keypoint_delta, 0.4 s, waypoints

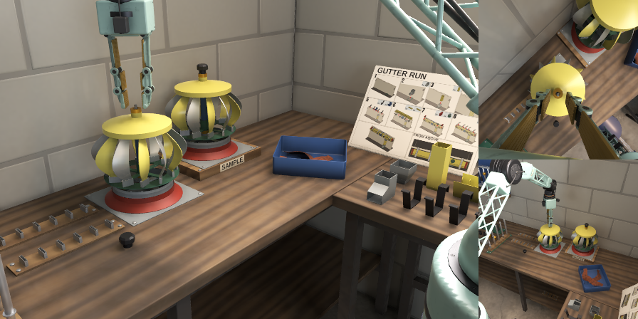R -272 307 1167, 0 100 0, 100 0 -6, 42. Base. Camera 1371, 0 38 92, 100 1 0

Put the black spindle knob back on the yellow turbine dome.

R523500429497500484504500516 B500500500
